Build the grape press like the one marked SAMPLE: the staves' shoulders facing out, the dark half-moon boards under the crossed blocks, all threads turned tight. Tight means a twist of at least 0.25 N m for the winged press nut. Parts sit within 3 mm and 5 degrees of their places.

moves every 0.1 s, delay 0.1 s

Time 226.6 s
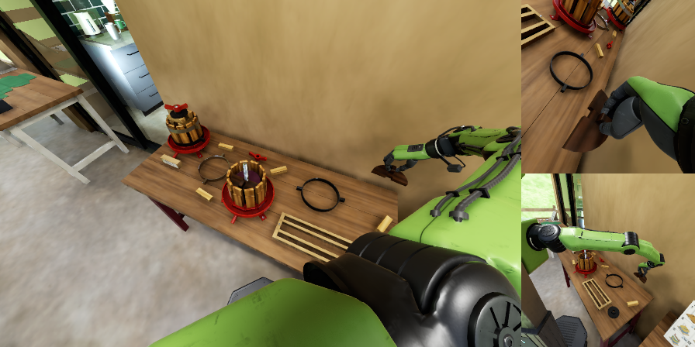C553 R635639357516598510416509554011t515532624i524560625m506559625r490543556e610555293 E477553

B469499551
R498498499 B463498560
B459498568
B457497575
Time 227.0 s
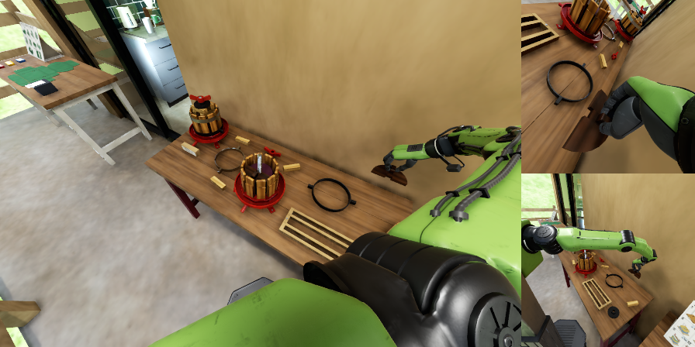C553 R634639357516598510416509553011t515532624i524560625m506559625r490543556e609555294 E477553

R500500501 B455497578
R499500501 B455497578
B457497575
B460497570
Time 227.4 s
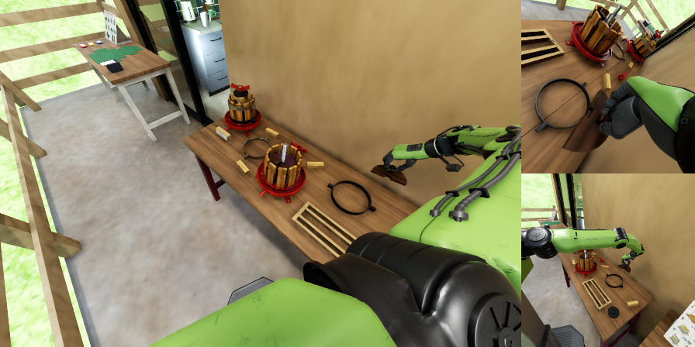C553 R634639358517598510416509554011t515532624i524560625m506559625r490543556e609555294 E477553

Ri499494498m500494498 B465498561
R501500500 B471498550
B478499538
B486499525
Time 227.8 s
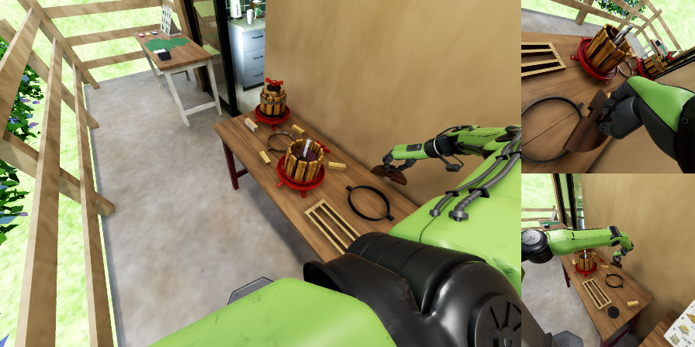C553 R634639358517598510416509554011t515533624i524560625m506559626r490543556e610555294 E477553

R501500500
hold
R501500500
hold
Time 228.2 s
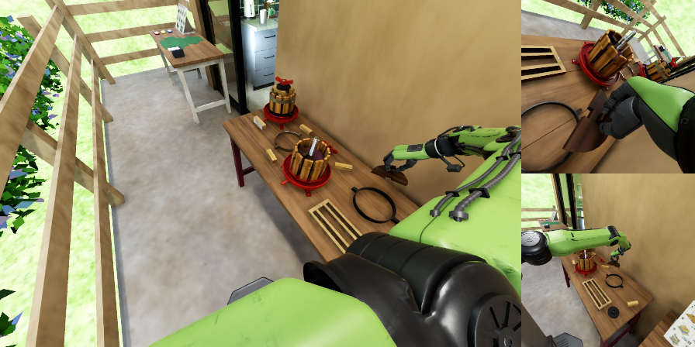C553 R635639357517598510416509554011t515533624i524560625m506559626r490543556e610555293 E477553

hold
hold
R499499500
hold
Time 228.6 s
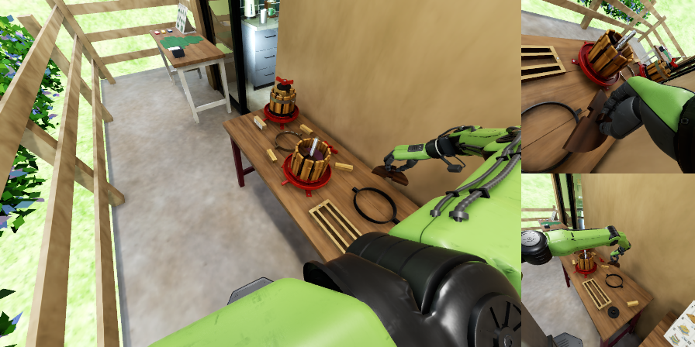C553 R635639357517598510416509554011t515533624i524560625m506559626r490543556e610555293 E477553

hold
hold
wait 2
R500498500
R500497500
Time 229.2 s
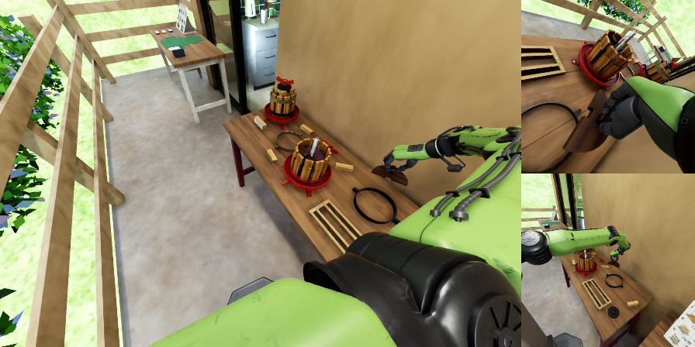C553 R635639357517598510416509554011t515533624i524560625m506559626r490543556e610555293 E477553

hold
hold
hold
R494497508500502499500
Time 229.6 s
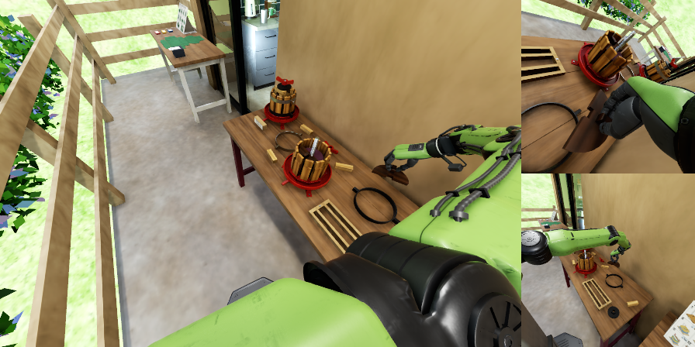C553 R635639357516598510416509553011t515533624i524560625m506559626r490543556e610555293 E477553

R487494517499504498500
R480491527499506498500
R475489533499508498500
R470488537500509498500
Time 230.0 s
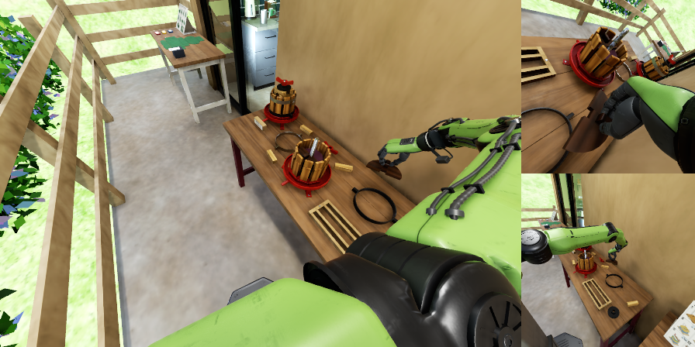C553 R628636367519598507421511560011t515533624i524560625m506559626r490543556e607551298 E477553

R467487538501510497500
R464488537501510498500
R462488535501510499500
R460489532502509499500
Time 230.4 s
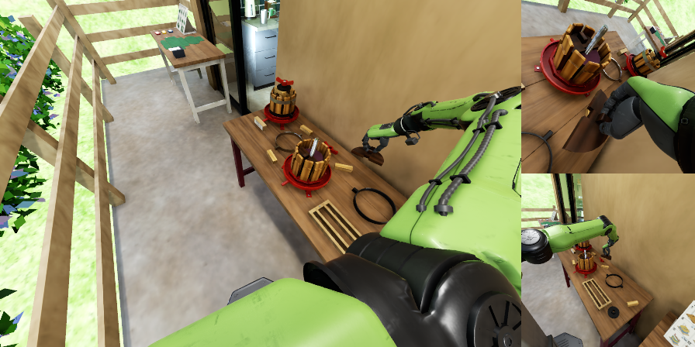C553 R614631382523597504430513570011t515533624i524560625m506559626r490543556e599544307 E477553

R458489531503509499500
R456492527503509500500
R454494524502509501500
R452498519502509502500
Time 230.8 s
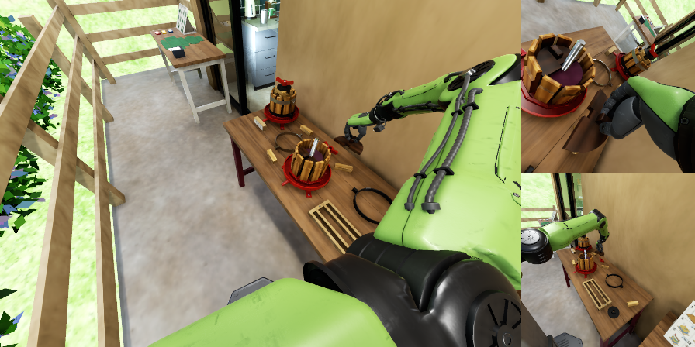C553 R596628394524597504440511579011t515533624i524560625m506559626r490543556e589538315 E477553

R451502514502508502500
R455507506501507502500
R461510501499506502500
R472512496498504502500
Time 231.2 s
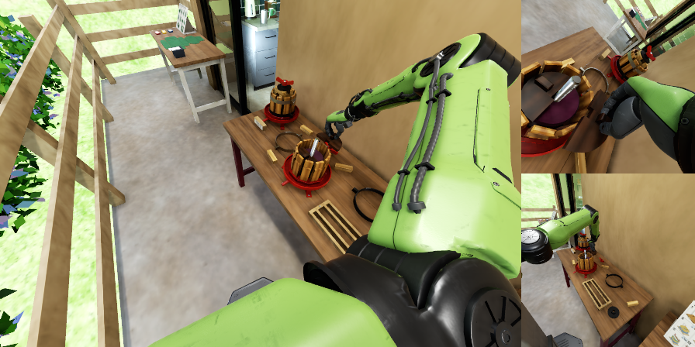C553 R578631397522597503449510585011t515533624i524560625m506559626r490543556e579535321 E477553

R482511494499503501500
R492507495t502511497i498493498
R497502497500500501500
hold
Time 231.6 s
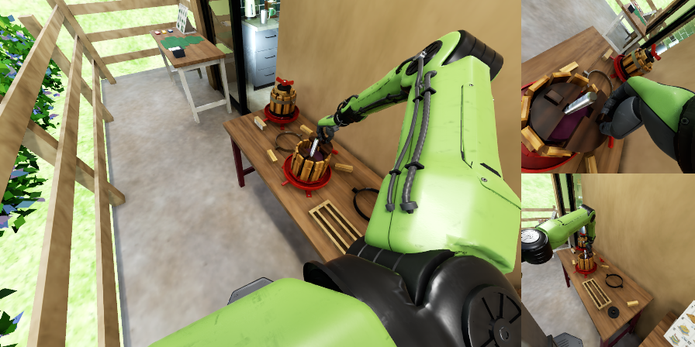C553 R573634395522598501451510587011t515532624i523560625m506559626r490543556e576535322 E477553

hold
R497496499500498501500
R494492497501497502500
R493490496502496502500
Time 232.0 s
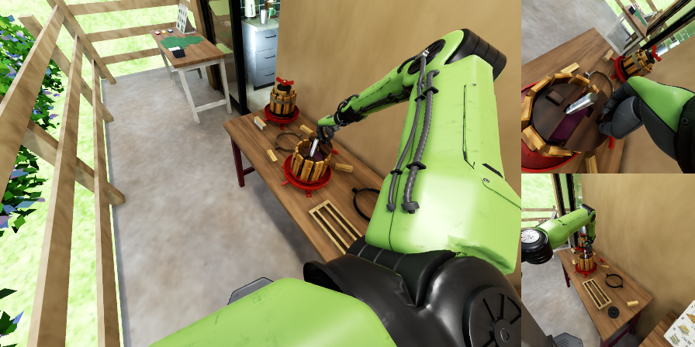C553 R572633395520598502449509586011t516532624i523559625m506558626r490543556e577534321 E477553

R493490496502496502500
R493491496502496502500
R494493497501497502500
R496496498501498501500t500511497
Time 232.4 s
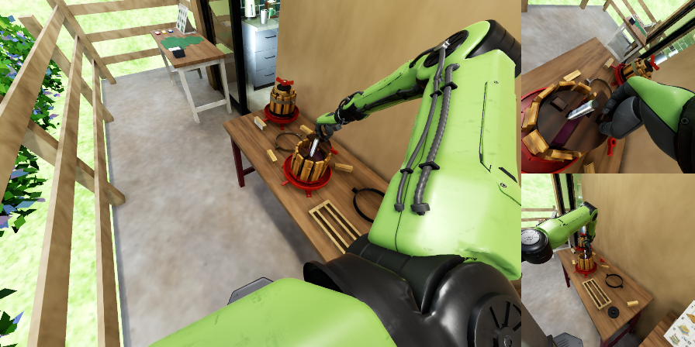C553 R569629394518598505445506583011t516532624i523559625m506558626r490543556e580531319 E477553

hold
hold
hold
R500502500e500503500
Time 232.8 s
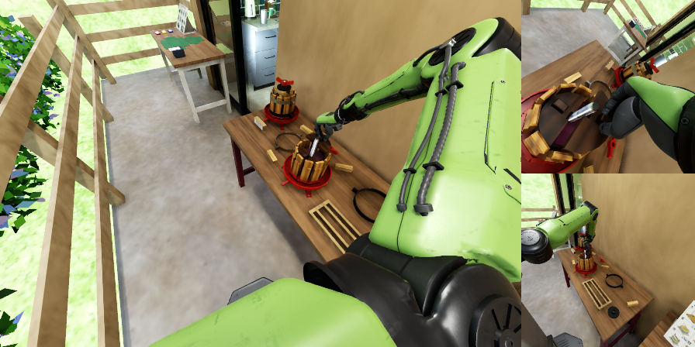C553 R568629393518598506444505583011t515532624i523559625m506558626r490543556e580531319 E477553

R500508500e500509500
R500516500e500517500
R500524500e498522501
R500529501e497525502
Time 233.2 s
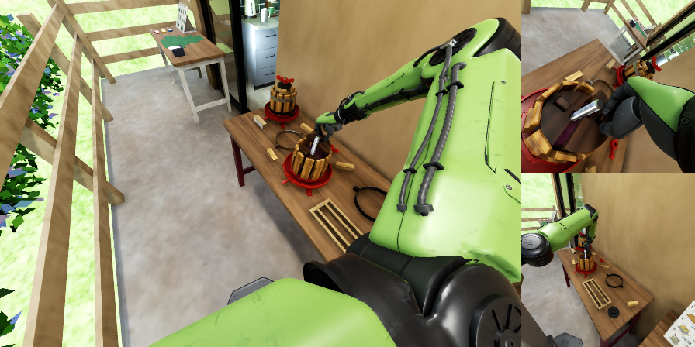C553 R569629393518598506444505583011t515532624i523559625m506558626r490543556e580531319 E477553

R499527501e497525502
R499524501e499524501
R499520501e501522499
R500514500e502518498
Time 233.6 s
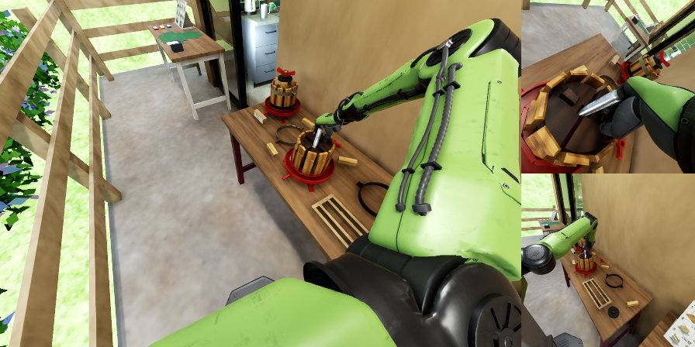C553 R568630393518598506444505583011t515532624i523559625m506558626r490543556e580531319 E477553

hold
hold
hold
hold
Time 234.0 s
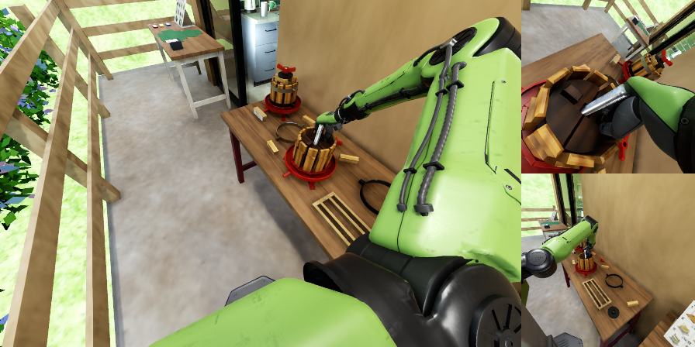C553 R568629394517598506444505583011t515532624i523559625m506558626r490543556e580531319 E477553

hold
Rt500507499i500496499m500496499
Rt500501500i500499500m500499500
Rt500499500i500501500m500501500
Rt500498500i500503500m500503500
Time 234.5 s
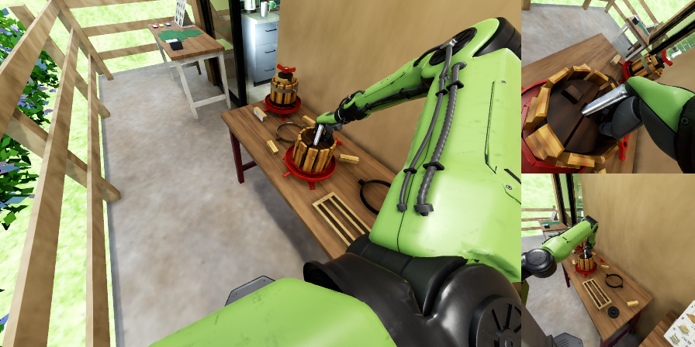C553 R568629393517598506444505583013t515531625i523560626m506559626r490543556e580531319 E477553

Rt500497499i500504499m500504499
Rt500494500i500506500m500508500r500499502
Ri500507500m500508499r500499505
Rt500497500r500499505
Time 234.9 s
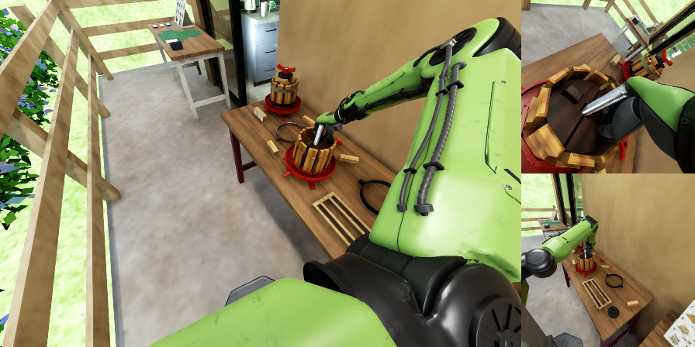C553 R568629394517598506444505583023t515527625i523565625m506565626r490542557e580531319 E477553

Ri501503500r500499506
Rr500499505
Rr500499505
hold
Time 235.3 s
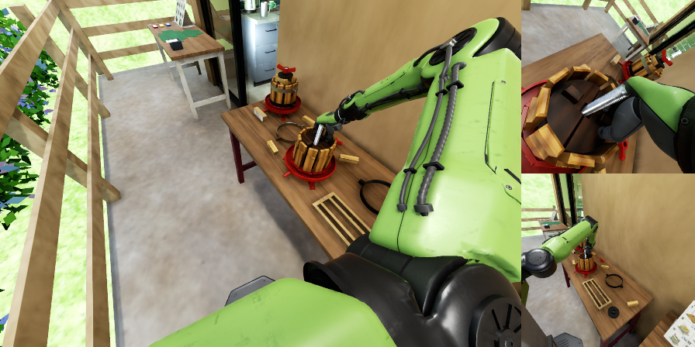C553 R568629394517598506444505583029t515525624i524569625m506569625r490541564e580531319 E477553

hold
R500498500
R500493500e500494500
R500485500e500485500
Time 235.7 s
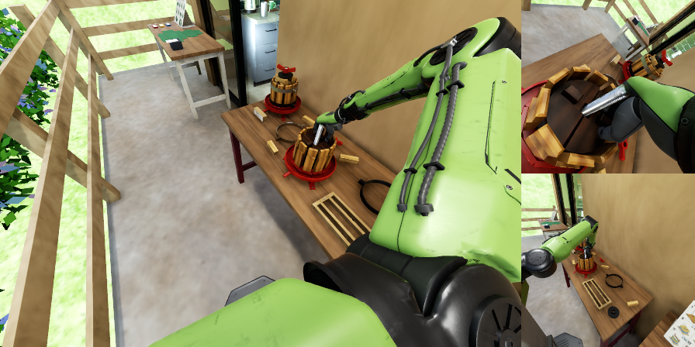C553 R568628394517598506444505583029t515525624i524569625m506569625r490540566e581531319 E477553

R499477499e500478500
R499472499e502475498
R500470499e503475498
R500473499e502476499
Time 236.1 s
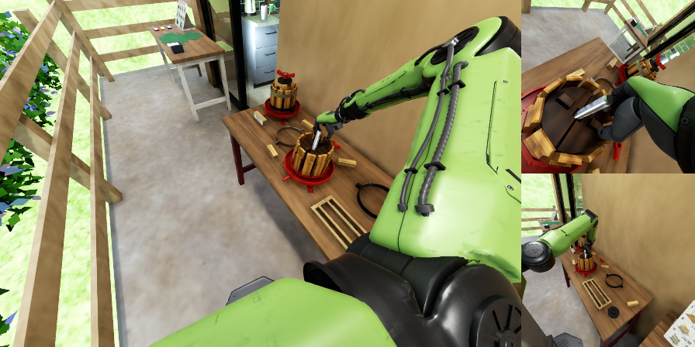C553 R568627394517598506444504582029t515525624i524569625m506569625r490540566e581530318 E477553

R500475499e501476499
R500478499e499477501
R500484499e498481502
R500492499
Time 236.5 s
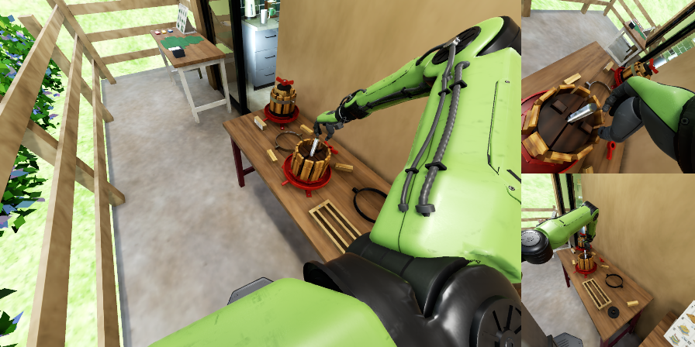C553 R569628394517598506444505583029t515525624i524569625m506569625r490540566e581531319 E477553

hold
hold
hold
hold
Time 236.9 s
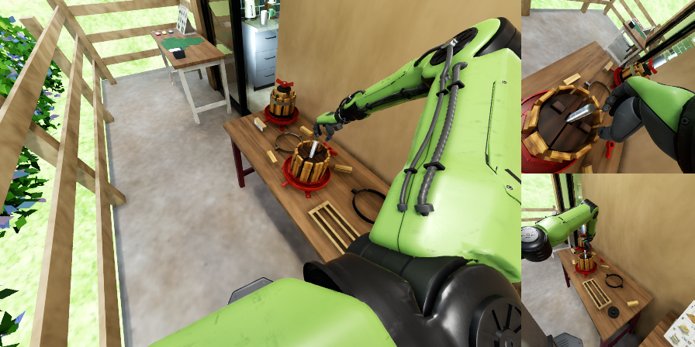C553 R569629394517598506444505583029t515525624i524569625m506569625r490540566e581531319 E477553

R508503498500504501500
R519506496500508503500
R531511494499512505500
R538513492500515506500
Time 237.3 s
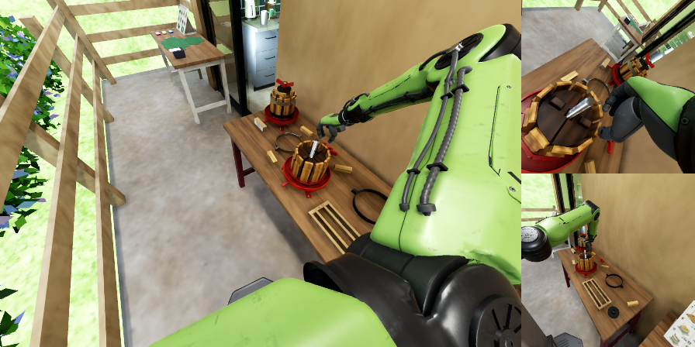C553 R575631392514599504452503588029t515525624i524569625m506569625r490540566e585533317 E477553

R542517489500517507500
R544518486500518507500
R544519484500519507500
R544519482500519507500
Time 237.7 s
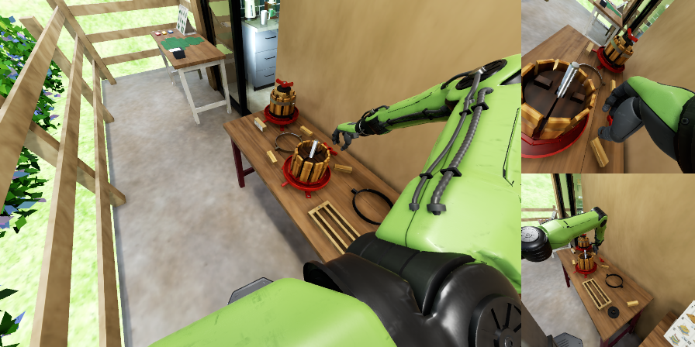C553 R593638387504600502476499597029t515525624i524569625m506569625r490540566e596541310 E477553

R544520479499519507500
R544521477499519506500
R543522474499518506500
R542522472500519505500
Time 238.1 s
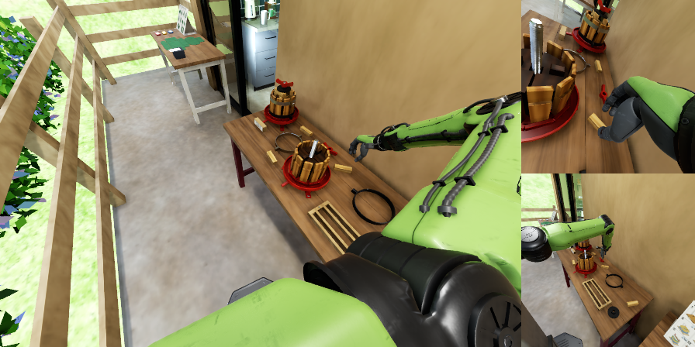C553 R610647377495600501502499600029t515525624i524569625m506569625r490540566e605549301 E477553

R541523469500519505500
R540524467499519505500
R539524464499519506500
R537524463499519506500
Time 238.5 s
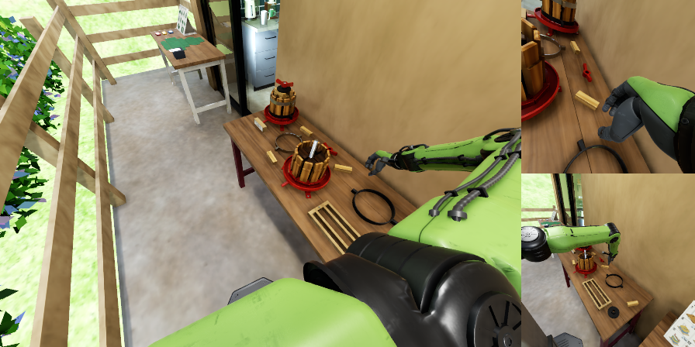C553 R627657364487599503529501596029t515525624i524569625m506569625r490540566e612557291 E477553

R535523461500518505500
R533523459500518504500
R532524457499518504500
R530523455499518504500
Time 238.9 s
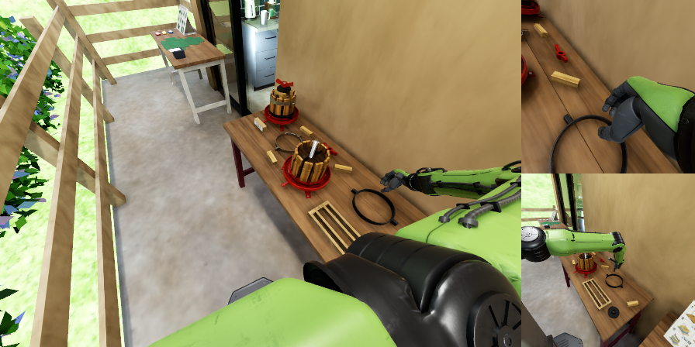C553 R640667347481598507553504585029t515525624i524569625m506569625r490540566e616565279 E477553

R527523454499518504500
R525522454499517504500
R522521455499516503500
R519518459499515502500
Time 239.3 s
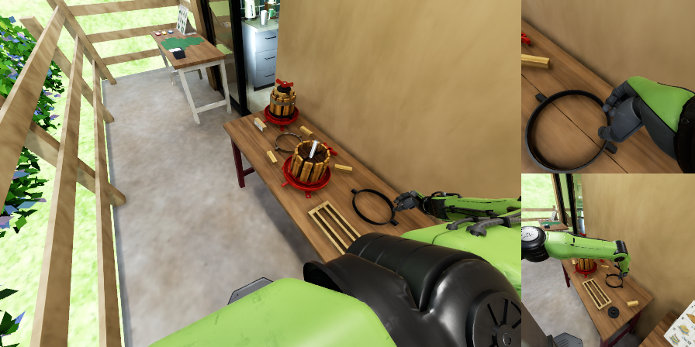C553 R651676329477597511571509570029t515525624i524569625m506569625r490540566e619571267 E477553

R513514467499512502500
R508510476499508502500
R504505487
R502501495500501500500
